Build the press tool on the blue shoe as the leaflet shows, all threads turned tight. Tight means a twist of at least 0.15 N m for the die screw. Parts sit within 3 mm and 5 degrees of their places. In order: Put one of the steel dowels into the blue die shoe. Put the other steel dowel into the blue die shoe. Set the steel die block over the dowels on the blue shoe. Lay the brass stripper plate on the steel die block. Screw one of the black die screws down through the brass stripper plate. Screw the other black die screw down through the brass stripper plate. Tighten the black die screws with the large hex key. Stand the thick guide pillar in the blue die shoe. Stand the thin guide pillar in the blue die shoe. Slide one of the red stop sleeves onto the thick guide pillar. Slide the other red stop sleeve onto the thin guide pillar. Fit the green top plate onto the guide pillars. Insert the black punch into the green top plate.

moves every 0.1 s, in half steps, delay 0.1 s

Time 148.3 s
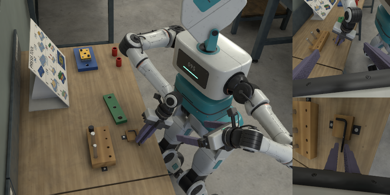C542 R509801504451587489584550520016e496714564 L556738467448557563580508559128e648744445

R495508498
R497504499
hold
R500500500499500498484
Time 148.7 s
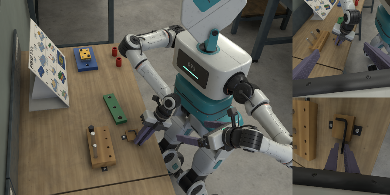C542 R508803504451586489584550520016e496715563 L556738467448557563580508559128e648743445

hold
hold
hold
hold
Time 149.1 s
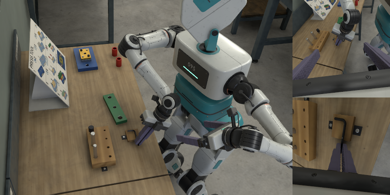C542 R508803504452587489585550520005e495715564 L556738467448557563580508559128e648744445

hold
R500490500
R500480500
R498470505500502500500
R494462516501506497500
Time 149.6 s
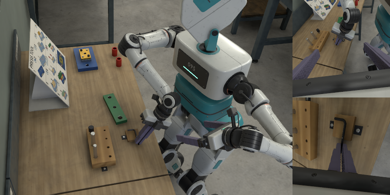C542 R508801504452587488585550520005e495714564 L556738467448557563580508559128e648744445

R488458536503516492500
R479462558502528486500
R470474582502540479500
R462484599501548473500
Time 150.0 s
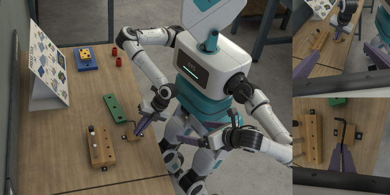C542 R505793511456590495589544510005e491709572 L556738467448557563580508559128e648744445

R460488609500552471500
R459490612495554471500e452504624
R460492609494556472500e460510638
R459490607492556473500e473518647
